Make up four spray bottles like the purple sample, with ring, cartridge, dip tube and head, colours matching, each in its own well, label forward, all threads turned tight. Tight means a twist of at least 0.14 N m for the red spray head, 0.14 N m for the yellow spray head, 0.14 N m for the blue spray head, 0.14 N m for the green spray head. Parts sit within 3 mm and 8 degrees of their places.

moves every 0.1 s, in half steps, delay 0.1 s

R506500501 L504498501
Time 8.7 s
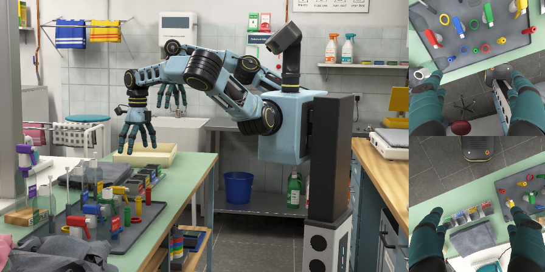C510 R470557771500600500449500414112t519434631i519566631m481566631r481434631e545523772 L448583671500600500551500586112t519566631i519434631m481434631r481566631e501517616

R506494501 L504494501
R506482501e496486497 L504480501e497482504
R506464501e496468497 L504462501e497464504
R506446501e495454495 L504444501e497448504
R506432501e492452486 L504430501e499440504
R506432499e492452488 L504430501e499440504
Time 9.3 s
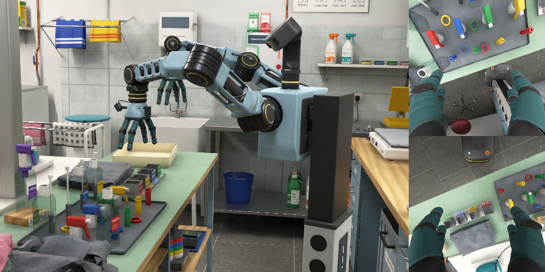C510 R470553771500600500449500414112t519434631i519566631m481566631r481434631e545518771 L448578671500600500551500586112t519566631i519434631m481434631r481566631e501513616

R504436499e494450491 L502436500e497442504
R504442499e496446497 L504440501e497442504
R504446501e500444502 L504446501e497442504
R506456501e502442509 L504454501e495446503
hold
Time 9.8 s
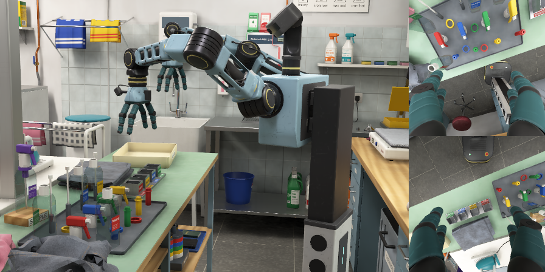C510 R470540771500600500449500414112t519434631i519566631m481566631r481434631e544507770 L448566671500600500551500586112t519566631i519434631m481434631r481566631e501501616

R506486501
hold
hold
hold
hold
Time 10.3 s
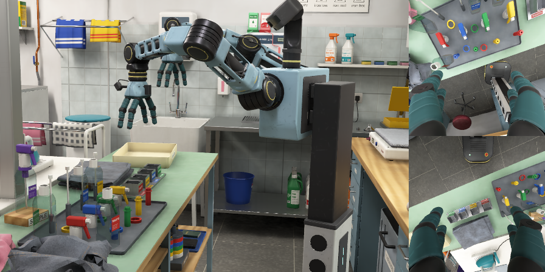C510 R470537771500600500449500414112t519434631i519566631m481566631r481434631e545502771 L448563671500600500551500586112t519566631i519434631m481434631r481566631e501497616

hold
hold
B501503505
B504507514
B507513524
B510518534
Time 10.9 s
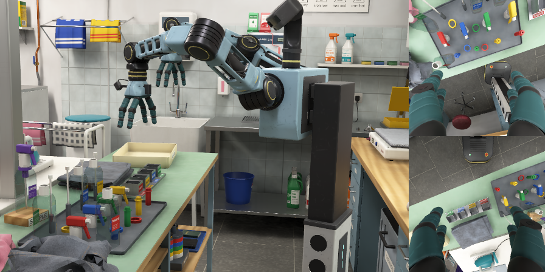C510 R469537769500600500451500413112t519434631i519566631m481566631r481434631e542502769 L448562669500600500549500587112t519566631i519434631m481434631r481566631e501497613

B512523543
R501500494 B515528551
B517532559
B518536566
B519539571
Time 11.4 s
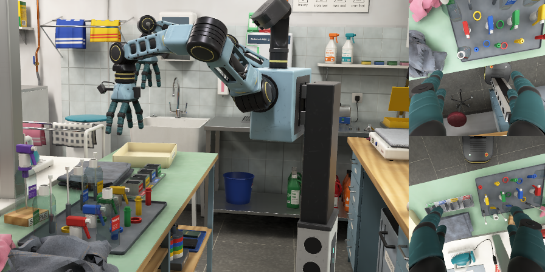C510 R445537740500600500466500406112t519434631i519566631m481566631r481434631e518502753 L442562637500600500534500594112t519566631i519434631m481434631r481566631e504497592

B520541575
B520543579
B521545582
B522545582
B522545582
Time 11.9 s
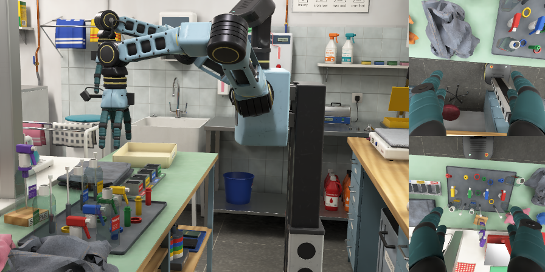C510 R419537683500600500494500400112t519434631i519566631m481566631r481434631e486502716 L445562583500600500506500600112t519566631i519434631m481434631r481566631e517497557

B521544580
B520542577
B519539572
B518537567
B516533561
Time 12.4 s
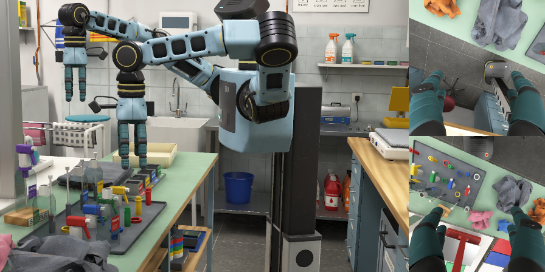C510 R410537618500600500523500403112t519434631i519566631m481566631r481434631e464502671 L463563531500600500477500597112t519566631i519434631m481434631r481566631e540497527

B515529554
B513524545
B510519536
B507514527
B505509517
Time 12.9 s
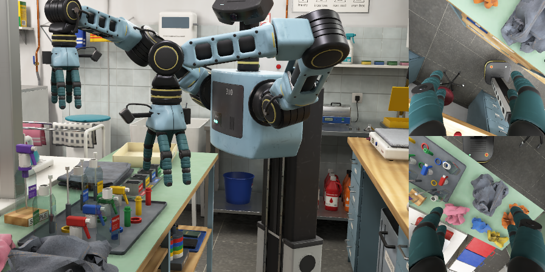C510 R414537577500600501541500409112t519434631i519566631m481566631r481434631e457502639 L483563501500600501459500591112t519566631i519434631m481434631r481566631e559497512

hold
hold
hold
R502502509 B500500500
R500510510502498498500
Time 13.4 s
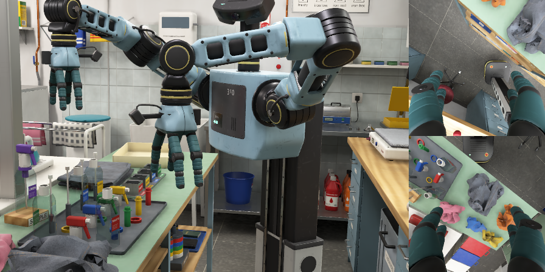C510 R416537572500600500543500410112t519434631i519566631m481566631r481434631e457502633 L487562498500600500457500590112t519566631i519434631m481434631r481566631e562497510

R492526523505496497500
R482546543509494494500
R475566569512490490500e454514551
R474586589513484486500e440522570
R479600604513478484500e435530590
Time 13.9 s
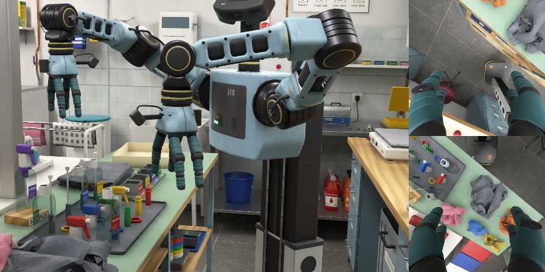C510 R413543576503600504546502411112t519434631i519566631m481566631r481434631e453502638 L487562497500600500457500590112t519566631i519434631m481434631r481566631e562497510

R491610614511472484500e434536606
R506612623509468485500e437544623
R522608626504462489500e445550636
R536600627499458492500e456556642
R547588620492456497500e471560647
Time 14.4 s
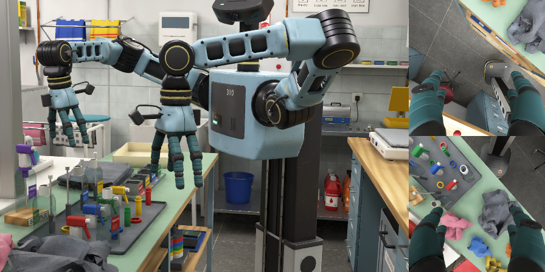C510 R412564598511599513562503422112t519434631i519566631m481566631r481434631e440509660 L487562497500600500457500590112t519566631i519434631m481434631r481566631e562497510

R556576614488456500500e486562644
R562562603485458503500e501560638
R565548589484462507500e513556628
R565536577484468509500e522548612
R558524561486472510500e525540594
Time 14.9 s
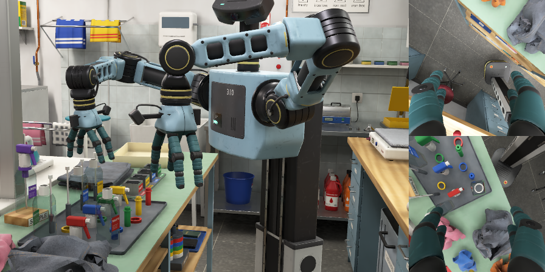C510 R422580620507599508582499443112t519434631i519566631m481566631r481434631e438520689 L487562497500600500457500590112t519566631i519434631m481434631r481566631e562497510

R548516547488478508500e524530569
R537510533491484506500e520520548
R523506520e511516526
Re506508513
R505500505500498500500
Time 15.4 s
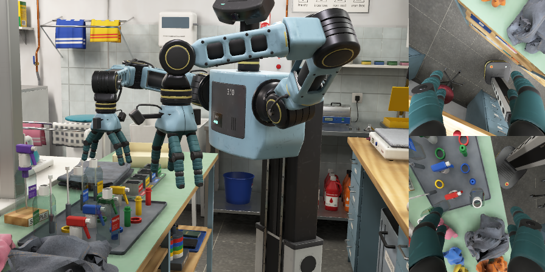C510 R431583629500600500590500456112t519434631i519566631m481566631r481434631e442526704 L487562497500600500457500590112t519566631i519434631m481434631r481566631e562497510

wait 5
R504500503
hold
hold
hold
R502510502t500511500i500490500m500490500r500510500
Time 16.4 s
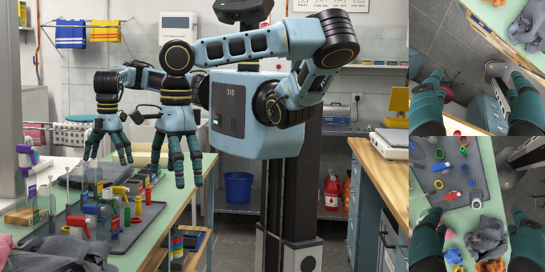C510 R431583629500600500590500456112t519434631i519566631m481566631r481434631e442527705 L487562497500600500457500590112t519566631i519434631m481434631r481566631e562497510

R502528500t500512500i500488500m500488500r500512500
R500558500500498500500t500511500i500489500m500489500r500511500
R500586500t500510499i500490499m500490499r500510499
R500612500500496500500t500511500i500489500m500489500r500511500
R500628500t500511500i500489500m500489500r500511500
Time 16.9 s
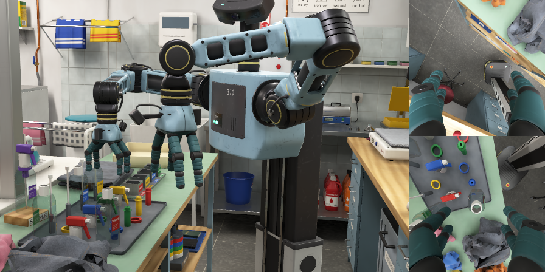C510 R431593629500600500590500457086t519450631i519552631m481552631r481448631e442529704 L487562497500600500457500590112t519566631i519434631m481434631r481566631e562497510

R500634500t500512500i500488500m500488500r500512500
R502630500498498502500t500512500i500489500m500489500r500511500e489540480
R502602500t500512500i500489500m500489500r500511500
R504568501t500507500i500488500m500488500r500512500
R504536503t500505500i500495500m500495500r500505500
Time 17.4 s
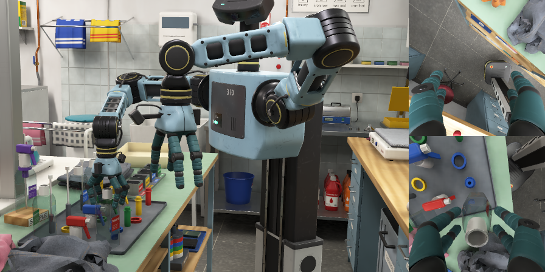C510 R431617628501600500591500458053t519467631i519536631m481536631r481464631e440537701 L487562497500600500457500590112t519566631i519434631m481434631r481566631e562497510

R504516503t500501500i500499500m500499500r500501500
Rt500509498i500490498m500491498r500510498
Rt500515497i500479496m500480496r500520496
Rt500519495i500473493m500474493r500527493
Rm500474493r500525493
R502498502i500473493
R502484502t500517496r500524494
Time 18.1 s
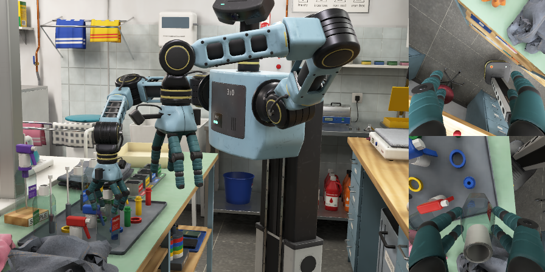C510 R431620628500600500591500459050t519469631i519535631m481534631r481467631e439539700 L487562497500600500457500590112t519566631i519434631m481434631r481566631e562497510

R502464502
R502430500
R501402506
R495392530500498500500
R489398559500496500500
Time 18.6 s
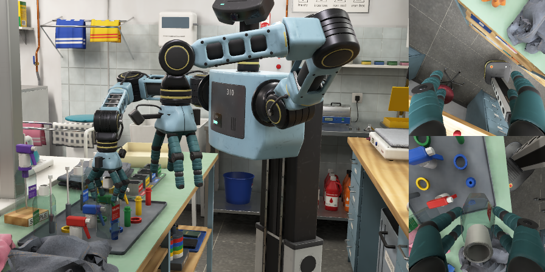C510 R431609629500600499591500459050t519469631i519535631m481534631r481467631e440536702 L487562497500600500457500590112t519566631i519434631m481434631r481566631e562497510

R483424594502494498500
R477452624502494498500
R474476642502492498500
R477490650500492498500
R478496653500492500500
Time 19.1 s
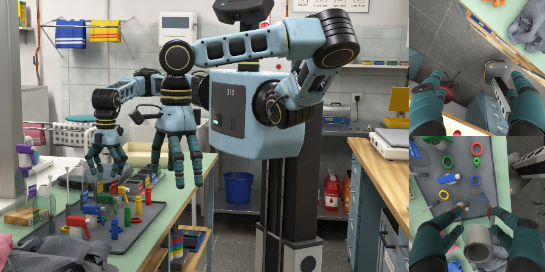C510 R426597649500600499593500463050t519469631i519535631m481534631r481467631e451534719 L487562497500600500457500590112t519566631i519434631m481434631r481566631e562497510

R482500653502492500500
R486500652502492500500
R490502655502492500500e606524552
R492502655502492500500e602526543
R494502655502492500500
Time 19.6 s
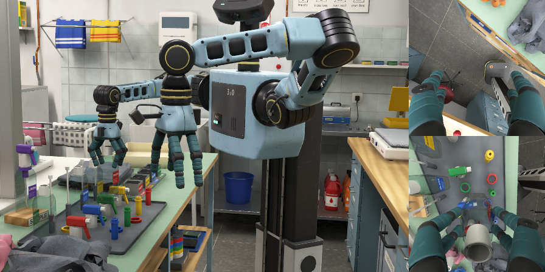C510 R423597679500600499595500468050t519469631i519535631m481534631r481467631e473538734 L487562497500600500457500590112t519566631i519434631m481434631r481566631e562497510

R498502654502492498500
R502502655502492498500
R504502655502492498500
R508500656502492500500e567510510
R512500655502492500500e558510507
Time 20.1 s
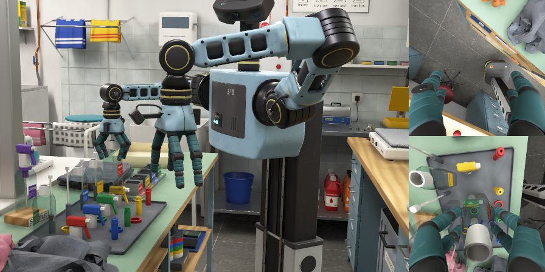C510 R422598709501600499596499473050t519469631i519535631m481534631r481467631e490541740 L487562497500600500457500590112t519566631i519434631m481434631r481566631e562497510

R514500655502492500500e548514503
R517500654502492500500
R521502654502492500500
R523506653502490500500
R527510651e514502501
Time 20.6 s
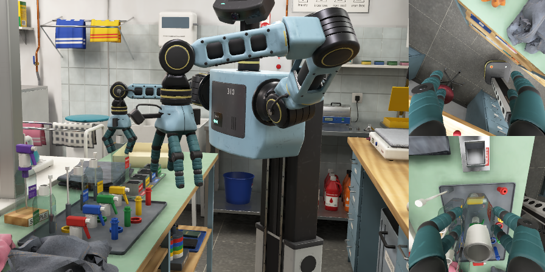C510 R424598739501600498598499479050t519469631i519535631m481534631r481467631e500543741 L487562497500600500457500590112t519566631i519434631m481434631r481566631e562497510

R529514650504492501500e504502501
R531518644504492501500e498504500
R529518621
R525516594502494500500
R517510562
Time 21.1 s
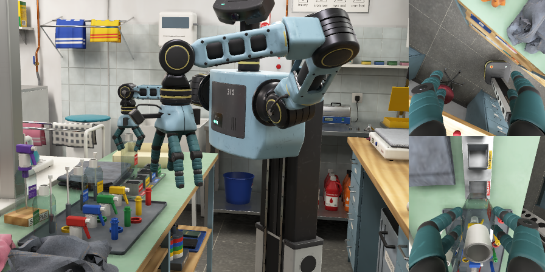C510 R429601766501600499599499484050t519469631i519535631m481534631r481467631e500543741 L487562498500600500457500590112t519566631i519434631m481434631r481566631e562497510

R512504537
hold
hold
R504498501502500500500
hold
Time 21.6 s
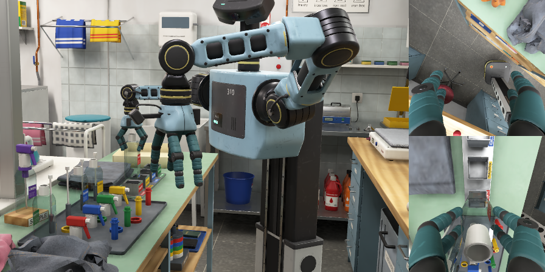C510 R430602772501600499599499486050t519469631i519535631m481534631r481467631e499543741 L487562497500600500457500590112t519566631i519434631m481434631r481566631e562497510

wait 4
R502498498
R503498496
hold
hold
hold
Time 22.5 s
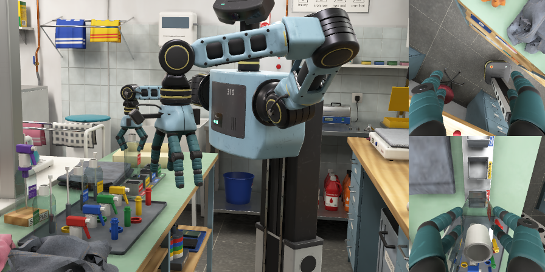C510 R430602772501600500599499486050t519469631i519535631m481534631r481467631e500543741 L487562497500600500457500590112t519566631i519434631m481434631r481566631e562497510

R504508499
R505518497
R505526497
R504530499
R504536499
R502544500e492514499
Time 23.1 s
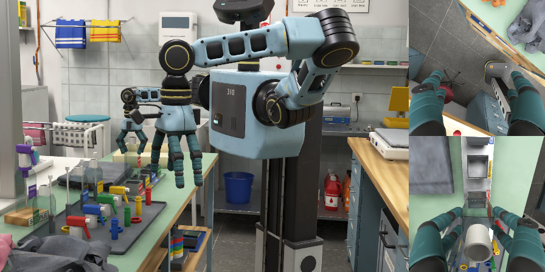C510 R431606772501600500599499485050t519469631i519535631m481534631r481467631e500543741 L487562497500600500457500590112t519566631i519434631m481434631r481566631e562497510

R502554498
R502556500500500500500
R504546501
R502528500
R502512498
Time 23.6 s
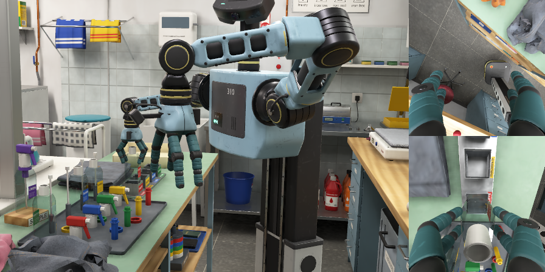C510 R431616772502600500599498486050t519469631i519535631m481534631r481467631e498545740 L487562498500600500457500590112t519566631i519434631m481434631r481566631e562497510

hold
hold
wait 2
Rt500508499i500486498m500487498r500512498
R502494498t500499500i500499500m500499500r500499500
R501482496500498500500t500498500i500502500m500502500r500498500
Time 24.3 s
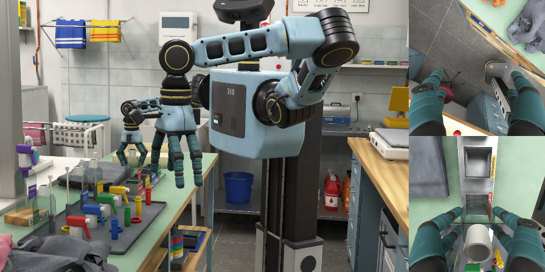C510 R431618772501600500599499486050t519468631i519535631m481534631r481467631e498546740 L487562497500600500457500590112t519566631i519434631m481434631r481566631e562497510

R498466487500496500500t500496500i500504500m500504500r500496500
R489452459500486500500t500490500i500510500m500510500r500490500
R479440427500476500500t500476499i500524499m500523499r500477499e510496502
R468436399500466500500t500479500i500519500m500520500r500480500
R461436381500462500500m500514500
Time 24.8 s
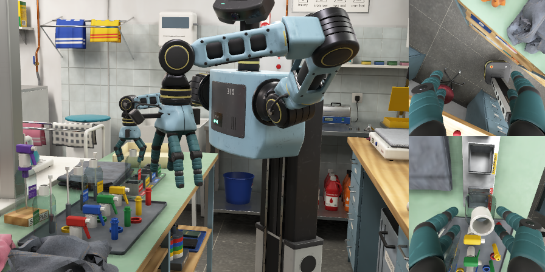C510 R429612767501600500600499491072t519456631i519545632m481544631r481457631e499544740 L487562498500600500457500590112t519566631i519434631m481434631r481566631e562497510

R457442370500458500500i500504500m500505500
R455448366498456500500
R454458361498454500500
R455468360498454500500t500501500e448494495
R453476357498452500500e437496490
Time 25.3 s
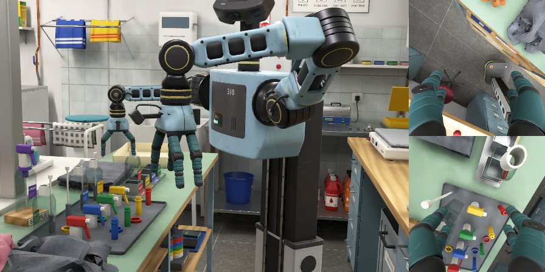C510 R420601742501600501598499519099t519442631i519558631m481557631r481443631e496542740 L487562497500600500457500590112t519566631i519434631m481434631r481566631e562497510

R453480355498452500500
R453484355498452502500
R453488355498454502500
R451494355498454502500
R451496355498452500500
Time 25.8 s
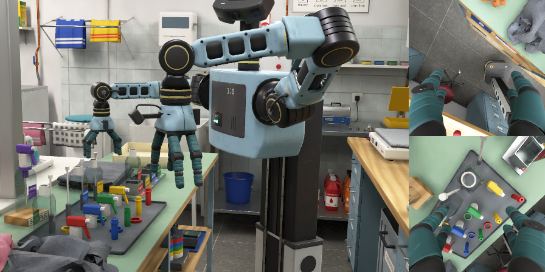C510 R410597714501600501587499550098t519443631i519558631m481557631r481443631e482540738 L487562497500600500457500590112t519566631i519434631m481434631r481566631e562497510

R451498355498452500500
R451498355498452502500
R454498353498452502500
R454498353498452502500
R454498353498452502500
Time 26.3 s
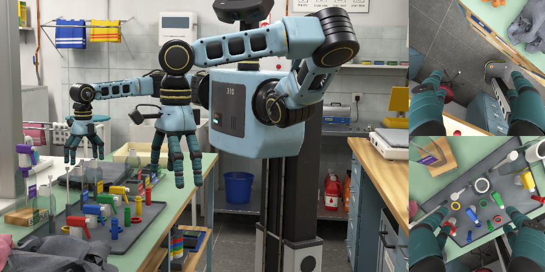C510 R400596686501600501566499575098t519443631i519558631m481557631r481443631e462535728 L487562497500600500457500590112t519566631i519434631m481434631r481566631e562497510

R451498355498452502500
R451500355498452502500
R451500355498454502500e422484384
R453500357498454502500e429492377
R454500363498456502500e440494373
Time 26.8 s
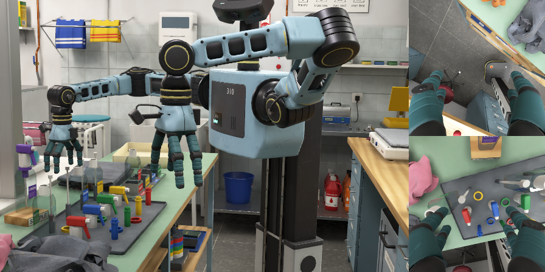C510 R390597657501600501539499592098t519443631i519558631m481557631r481443631e444533709 L487562497500600500457500590112t519566631i519434631m481434631r481566631e562497510

R462504385498462502500
R473512412497472504500
R483514448499482504500
R493512474
hold
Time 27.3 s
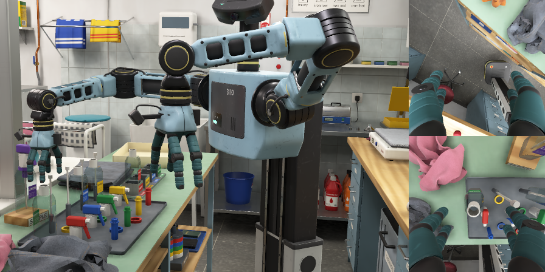C510 R382598635501600500516499599098t519443631i519558631m481557631r481443631e436532690 L487562497500600500457500590112t519566631i519434631m481434631r481566631e562497510

hold
hold
hold
hold
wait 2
R501500504
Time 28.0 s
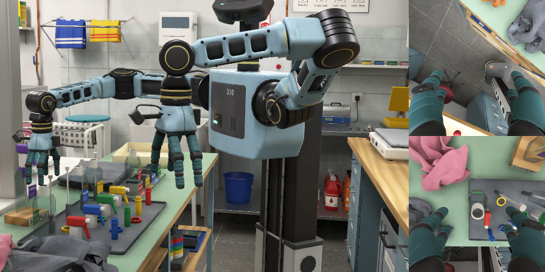C510 R382599634500600500514500599098t519443631i519558631m481557631r481443631e435533688 L487562497500600500457500590112t519566631i519434631m481434631r481566631e562497510

hold
hold
hold
R502508502t500507500i500495500m500495500r500506500
R504522503t500513500i500489500m500489500r500512500
R502548502500498500500t500513500i500489500m500489500
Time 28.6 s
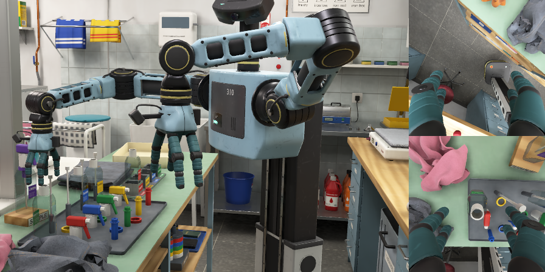C510 R382600634500600500514500599093t519447631i519556631m481555631r481445631e435533688 L487562497500600500457500590112t519566631i519434631m481434631r481566631e562497510

R502570502500496500500t500512500i500489500m500489500r500511500
R502590502t500512500i500489500m500489500r500511500
R501598504t500512500i500489500m500489500r500512500
R501580504t500511500i500489500m500489500r500512500
R502554502t500505500i500489500m500489500r500511500
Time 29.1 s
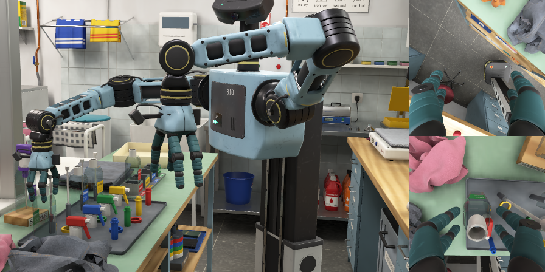C510 R382615635501600501512499599057t519466631i519539632m481539631r481462631e435539686 L487562497500600500457500590112t519566631i519434631m481434631r481566631e562497510

R502526502498498502500t500504500i500490500m500494500r500505500
R504514503i500496499m500497499r500504499
Rt500510498i500487498m500487498r500514497
R502504502500500500500t500517496i500478495m500478495r500523494
Rt500518495i500474493m500474493r500526493
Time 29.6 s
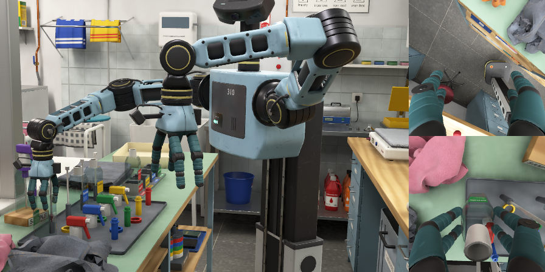C510 R382620634500600500512500599051t519469631i519536631m481535631r481467631e435542685 L487562497500600500457500590112t519566631i519434631m481434631r481566631e562497510

R501504504i500474494
R501502504i500474494
R501490504
R501474504t500517496
R501442504
R502410502
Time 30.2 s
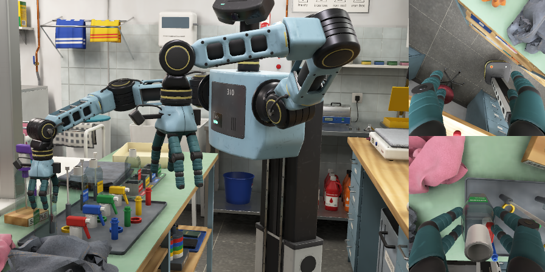C510 R382619635500600500512500599050t519469630i519536631m481534631r481468631e435541685 L487562497500600500457500590112t519566631i519434631m481434631r481566631e562497510

R504382501
R504364501
R504356501
R502354500e504442499
R502352502e503442492
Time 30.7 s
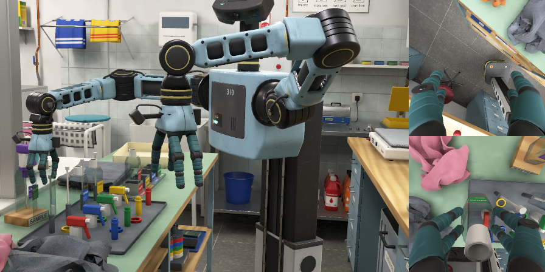C510 R382597635499600500512500599050t519469630i519536631m481534631r481468631e436533689 L487562497500600500457500590112t519566631i519434631m481434631r481566631e562497510

R502356502e504442487
R504374503
R504398501
R504432501
R502460500
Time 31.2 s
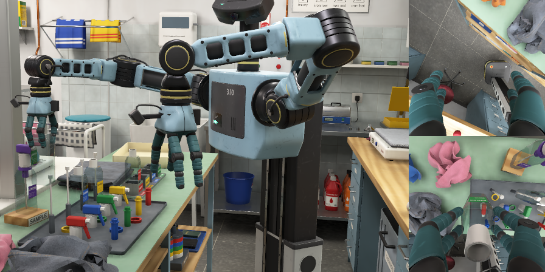C510 R382571635500600500512500599050t519469630i519536631m481534631r481468631e437523688 L487562497500600500457500590112t519566631i519434631m481434631r481566631e562497510

hold
hold
R504496503
hold
hold
